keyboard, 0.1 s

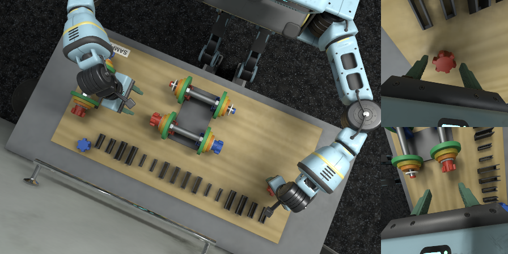R -195 955 197, 33 94 -11, -40 4 -92, 63. L 310 1112 -105, 1 100 1, -53 0 85, 74. Base. Camera 1160, -1 99 12, 100 1 0

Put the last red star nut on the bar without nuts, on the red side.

L> f4
